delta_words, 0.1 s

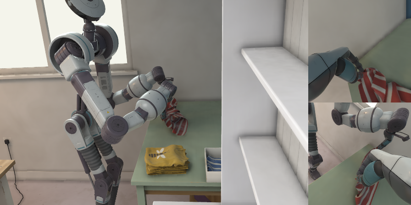R 0 793 1855, 0 100 2, -17 -2 98, 0, tips 20 51 151, 26 66 154, 6 64 152. L 55 791 2226, 3 100 7, -34 8 -94, 0, tips 22 -51 152, 32 -68 154, 5 -64 152. Base. Camera 1685, -2 35 94, 100 7 0

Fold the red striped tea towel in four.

R right 6 up 33 near 5 tipaway 1 cw 8t506524490i502481492m500496498 L right 27 up 33 near 9 tipaway 3 cw 1 tipright 1t503474489i498519492m501505498
